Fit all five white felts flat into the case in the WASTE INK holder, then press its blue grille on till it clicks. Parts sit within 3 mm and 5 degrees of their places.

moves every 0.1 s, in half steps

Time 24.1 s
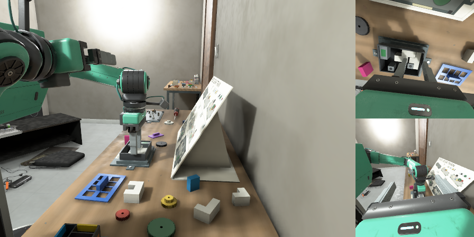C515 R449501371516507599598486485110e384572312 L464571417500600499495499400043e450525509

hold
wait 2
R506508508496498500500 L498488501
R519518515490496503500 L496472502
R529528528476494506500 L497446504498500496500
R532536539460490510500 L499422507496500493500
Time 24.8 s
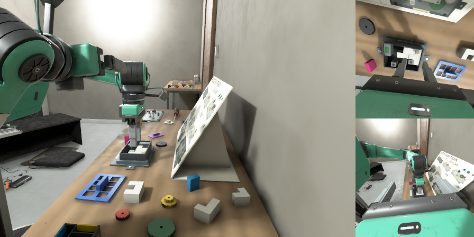C515 R454506375511520597599487491110e388569310 L464562418502600498495498400043e450522509

R532540539451490510500 L496406518491500484500
R531546533448492510460 L492404532487500475500
R527552524446494509460 L484416554486500474500
R524554515446496509460 L475432572489500479500
R523558506446498506475e539436484 L469456587495500487500
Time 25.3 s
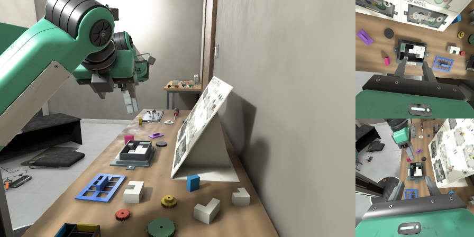C515 R463521382501565576600496502053e403551306 L460540431522597488494489401043e449512525

R522560495446500504500e528424471 L463476597501500493500
R520562482446504504500e522420470 L461488600505498497500
R516562475446504504500e518426474 L460496603506498499500
R514566467446504502500e517428482 L460500603506500499500
R513564461446506502500e515434485 L462504602506500499500
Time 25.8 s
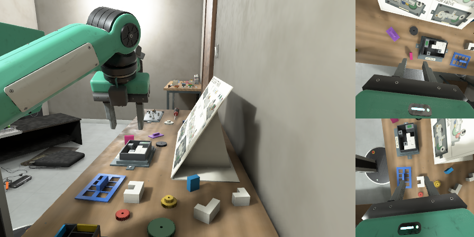C515 R468539375500594534600500500052e409530298 L450538459526596492494493400043e437510550

R510566451446508502500e512442489 L465506591506498499500
R508572448448508501500e510454493 L470506575
R508586460463504499500e504486500 L480506547502500499500
R507594478481502499500e497518504 L489506526
R504580491493502499500 L496504509
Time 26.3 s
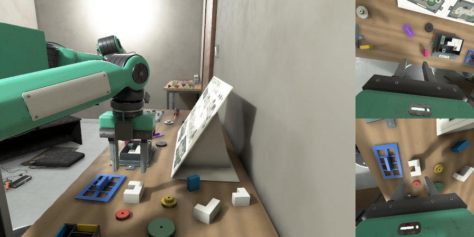C515 R471562365500600500600500494052e410523297 L445540474527596494494495400043e424510566

R501556497
R498532501
R496516502
R498506501
hold
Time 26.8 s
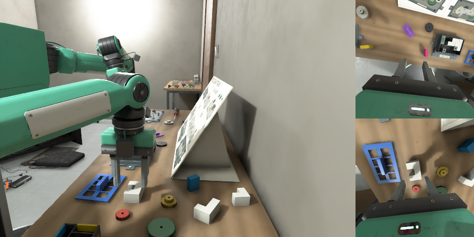C515 R471569365500600500600500494052e409527297 L445540473527596494494495400043e423510566

R498498501
hold
hold
hold
R496496502
hold
L497498499
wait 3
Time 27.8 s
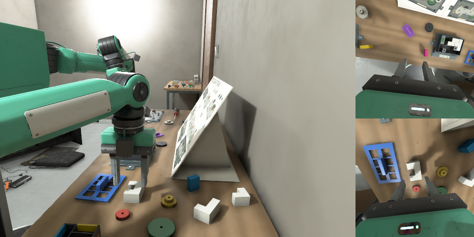C515 R471569365500600500600500494052e409526297 L445540473527596494494495400043e424510566

R500506500
R500514500
R500516500
R503516501
R500514500497498499500
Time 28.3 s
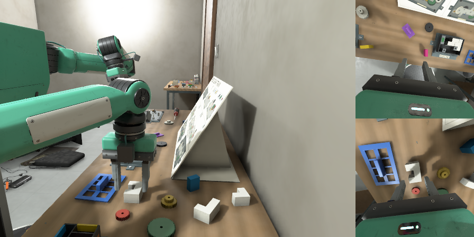C515 R472572365500600500600500494052e409528297 L445540473527596494494495400043e424510566

R498512501
R498508501500500500500
hold
hold
R497498499500500500468
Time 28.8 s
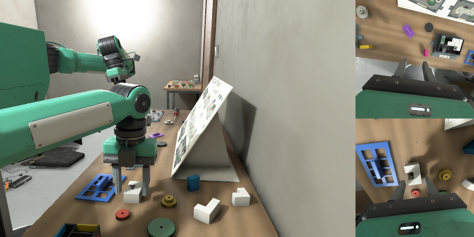C515 R472575366500600500600500495052e409529298 L445540473527596494494495400043e424510566

hold
hold
hold
hold
R498500501500500500491
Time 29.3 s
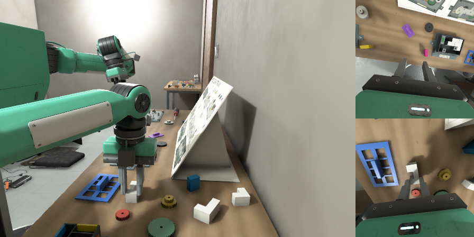C515 R472574365500600500600500495025e409529298 L445540473527596494494495400043e424510566

hold
hold
hold
R498488501500500500495
R498474501
R498448505500500496500
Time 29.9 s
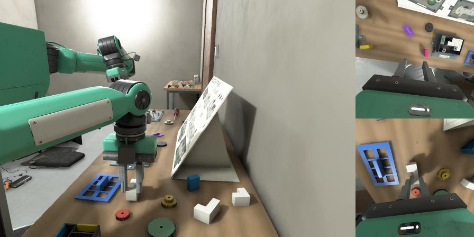C515 R472572366500600500600500495024e410528298 L445540473527596494494495400043e424510566

R498428517500500491500
R495428546501500481500
R492438574504500473500
R487458593505500470500 L498500501
R484474602506500474500
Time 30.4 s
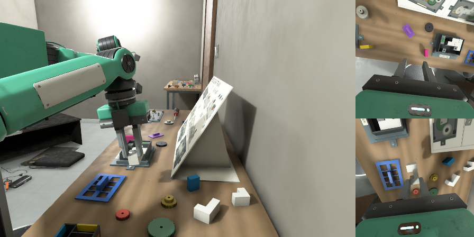C515 R470556381519598501598481494024e415524301 L445540473527596494494495400043e424510566

R481488603508498485500
R479496604508498498500
R476500604505500509500
R473502603501500518500e560494586
R471506602495500525500e564456586
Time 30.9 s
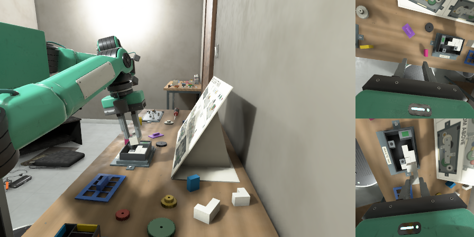C515 R465555409518598506598482494024e429526321 L445541473527596494494495400043e424510566

R470510596492500527500e559448589
R473518580492500523500e544470586
R479524563494500514500e529478562
R488524533498500508500e514490535
R496516509e504500512
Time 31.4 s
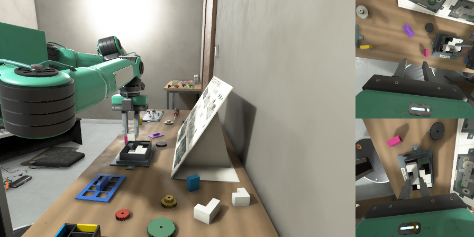C515 R459560429500600499600500495024e440517340 L445541474527596494494495400043e424510566

R497510499
hold
hold
hold
hold
R498498496
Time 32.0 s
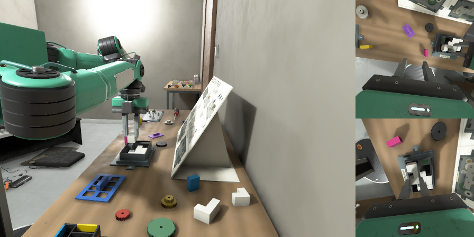C515 R459562430500600499600500495024e440517340 L445541474527596494494495400043e424510566

R497498495
hold
hold
hold
R498506501
R498516501502500499500
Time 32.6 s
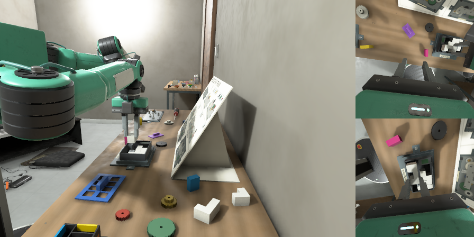C515 R459562429500600499600500495024e440518339 L445541474527596494494495400043e424510566

R500518500
R499516498
R497516499
R497516499
R499516498
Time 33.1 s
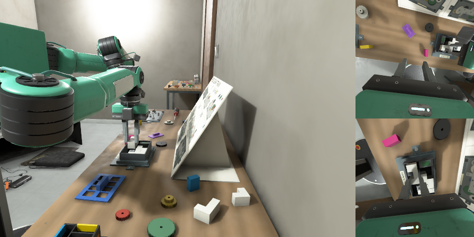C515 R459568430500600500600500495024e439520339 L445541474527596494494495400043e424510566

R499514498
R497508499
R497502499
hold
R499498498500500500518
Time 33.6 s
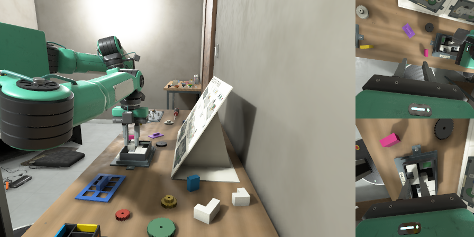C515 R459570430500600500600500495024e439522339 L445541474527596494494495400043e424510566

hold
hold
hold
hold
hold
R496486497
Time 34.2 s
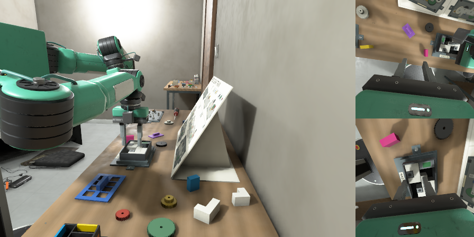C515 R459570430500600500600500495042e439522339 L445541474527596494494495400043e424510566

R500470496
R509448486503498494500
R521432471507494487500
R540440444509484475500
R559458423510476463500
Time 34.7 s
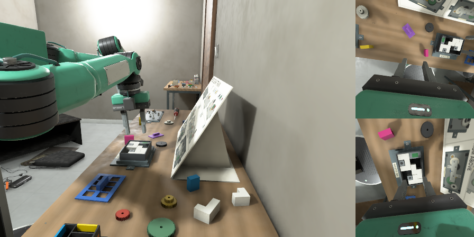C515 R464557423511599504599489501042e437514331 L445541474527596494494495400043e424510566

R565476410503468464500
R566488408496464471491
R564494407487464480500
R560498404483464489500
R560498404481462494500
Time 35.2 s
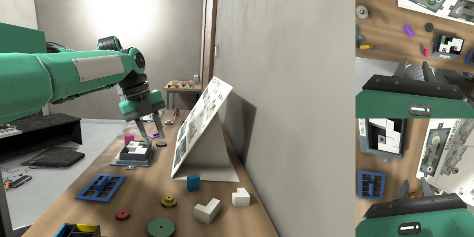C515 R484553395532594506587468537033e426510310 L445541474527596494494495400043e423510566

R560498404479462495500
R558500405479464495500
R558502405481464499500
R556506406481462508500
R553512408483462518500
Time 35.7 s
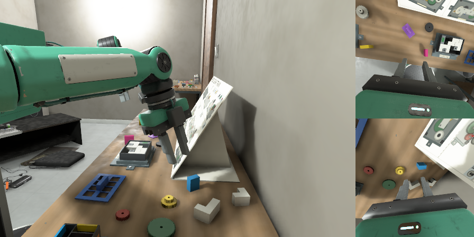C515 R501555368529596500568479571033e420507302 L444540473527596494494495400043e424510566

R548528411488466533500
R541544419493472542500
R526558443498480535500
R512564467500488521500
R503548485498496510500
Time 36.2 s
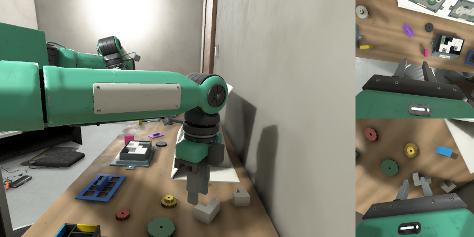C515 R509569352500600500555500583033e425509309 L445541473527596494494495400043e424510566

R498526496
R496512502
hold
hold
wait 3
R499496503
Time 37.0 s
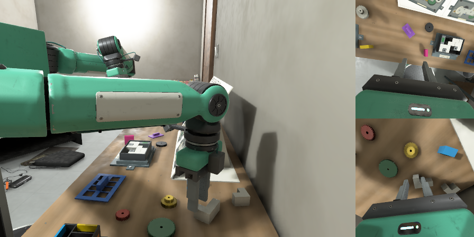C515 R509572352500600500556500583033e426511310 L445540473527596494494495400043e424510566

hold
hold
hold
R499502503500498500500
R502508504
R501512502
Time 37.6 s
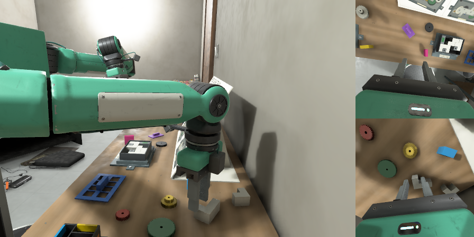C515 R510572353500600500555500584033e426512311 L445540473527596494494495400043e424510566

R498512501
hold
R497502499
R497500499500500500475
hold
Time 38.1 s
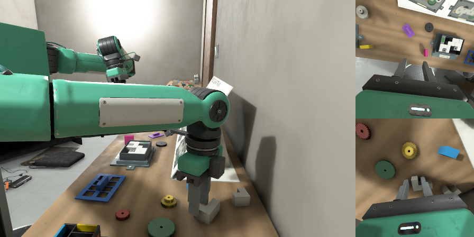C515 R510574353500600500555500584025e427512311 L445540473527596494494495400043e424510566

hold
hold
hold
hold
hold
hold
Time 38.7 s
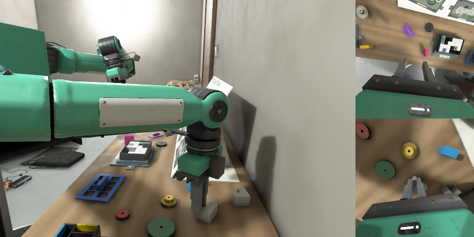C515 R510574353500600500555500584011e427512311 L445540473527596494494495400043e424510566

R498488501500500500497
R498472501501500497497
R496448505500504496497
R492428511500512491497
R485428531502526478500
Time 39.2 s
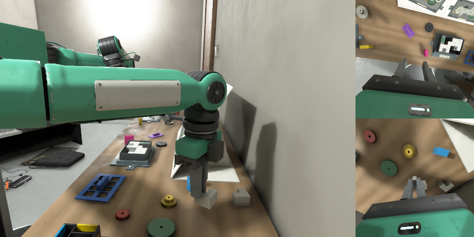C515 R509564354503600500558498581010e425508309 L445541473527596494494495400043e424510566

R476440545504542469500
R471458552508550468500
R473472551512554471500
R472484549515556478500
R469490553521558484500
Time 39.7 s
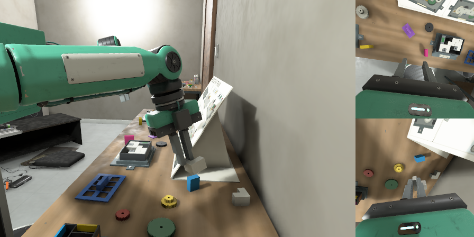C515 R502554368530595499585474545010e420507302 L445540473527596494494495400043e424510566

R465494553522558490500
R463496554523558497500e506508508
R461496555525558500500
R463498554524558503500
R463498554524558503500
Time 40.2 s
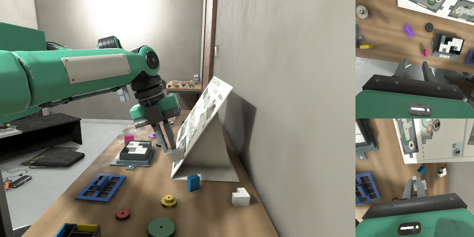C515 R493553382533594503594467487010e422510305 L445540473527596494494495400043e424510566

R461498555524558503500
R461498555525558505500
R463500554525560505500
R463498554523560506500
R460500553523558508500
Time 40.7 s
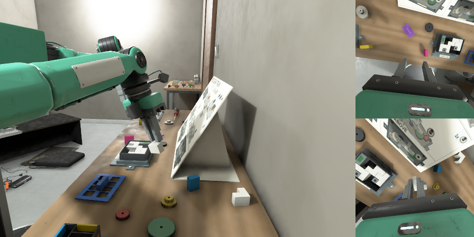C515 R483553398532595506571480433010e426516311 L445541473527596494494495400043e424510566

R460498553522558511500
R461500550517558516500
R459504551513556520500
R458506552509556525500e528514553
R454510554503556528500e530512561
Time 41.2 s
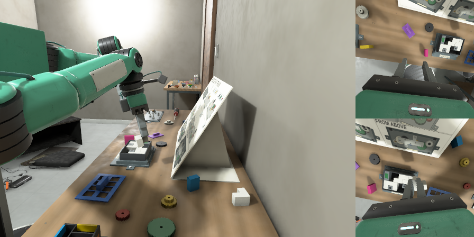C515 R472554412519598506527501404010e432521323 L445541473527596494494495400043e424510566

R451514556500552530500e530500561
R453524552497538524500e526492552
R462532543495524516500e518504547
R477530524496512509500e508512528
R492520506499504503500
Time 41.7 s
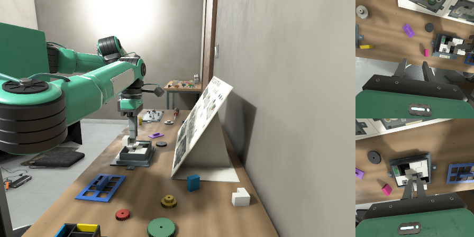C515 R462561425501600500495500400010e438522336 L445541474527596494494495400043e424510566

R497508499
hold
hold
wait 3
R498500496
hold
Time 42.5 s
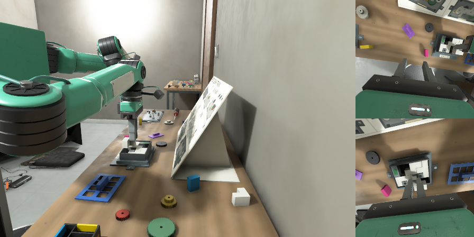C515 R462563425501600500495500400010e438522336 L445541474527596494494495400043e424510566

hold
hold
R498502501
R498506501
R500510500
R499514498502500499500
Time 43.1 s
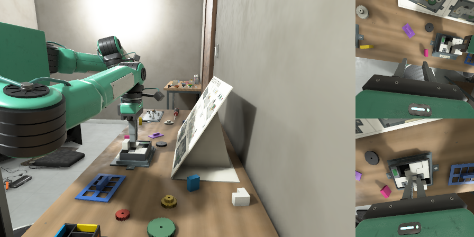C515 R462564425501600500495501400010e438523336 L445541474527596494494495400043e424510566

R497514499
R496514497
R497514499
R499514498
R499512498
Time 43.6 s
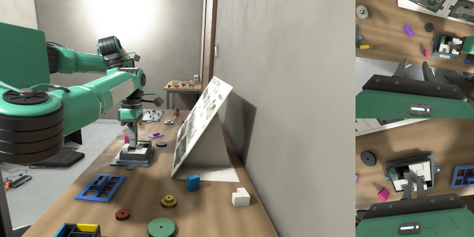C515 R462569425501600501495501400010e437526335 L445541474527596494494495400043e424510566

R497510499
R497506499
R499502498
R499500498
R497500499500500500513
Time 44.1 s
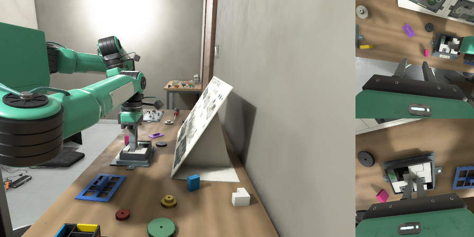C515 R462571425501600501495501400010e436527335 L445541474527596494494495400043e424510566

hold
R499498498
hold
hold
hold
R497486499
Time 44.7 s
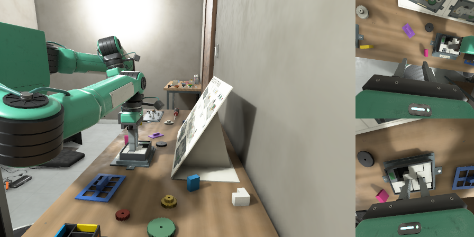C515 R462571425501600501495501400023e436527335 L445541474527596494494495400043e424510566

R498470496
R497446490503500496500
R497430477505500488500
R495436448507498476500
R493450420510498468500
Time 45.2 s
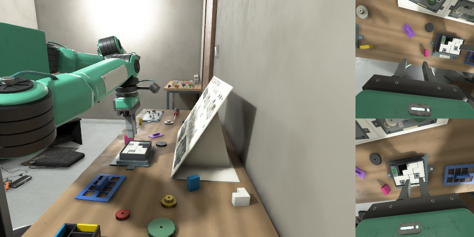C515 R461557419511599504496505400023e435520328 L445541474527596494494495400043e424510566

R491470403506496469500
R493486395502496474510
R513496398497496486500
R537498403493496495500
R562500417492496498500
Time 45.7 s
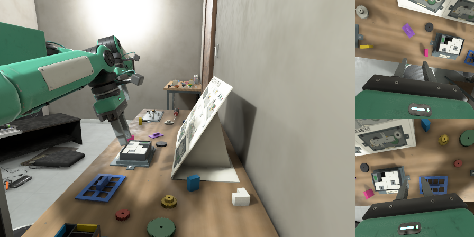C515 R464553392530595506501506400033e418517302 L444540473527596494494495400043e423510566

R579500431494498497500
R588500444494498497500
R594498452493496495500
R599498461494496494500e516490514
R602498466495496496500e527486524
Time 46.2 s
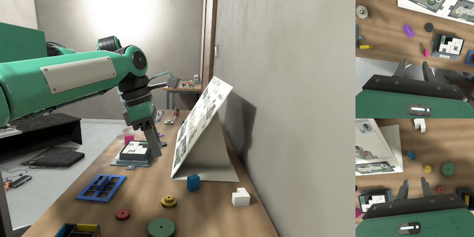C515 R489553376533594502504500400033e417515301 L445541473527596494494495400043e424510566

R602498470495496496500
R603500472495496496500
R602506475498496496500
R600514476499496498500
R596526476501496497500
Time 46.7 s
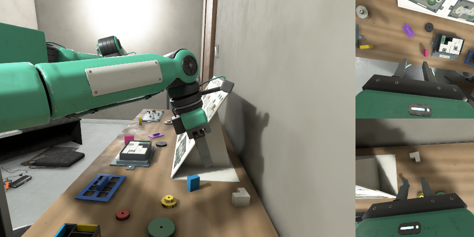C515 R518555368534594501508498400033e426514311 L445540473527596494494495400043e424510566

R586540479504496498500
R560556486
R533562494
R513546500501500497500
R501526502
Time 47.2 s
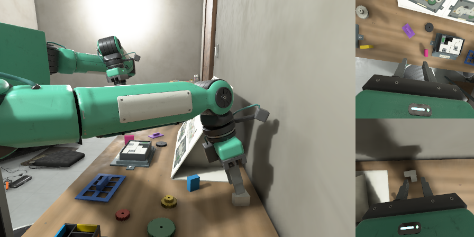C515 R533569364535594503510500400033e430519319 L445541473527596494494495400043e424510566

R496510502
R498502501
hold
hold
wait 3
R496496502
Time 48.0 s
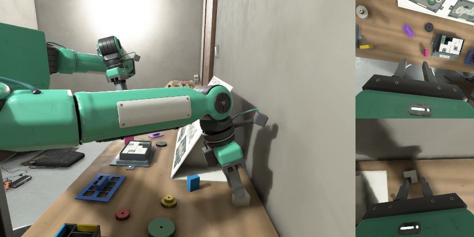C515 R533570364535594503510500400033e430520319 L445541473527596494494495400043e424510566

hold
hold
hold
R500504500
R500508500501498502500
R498510501
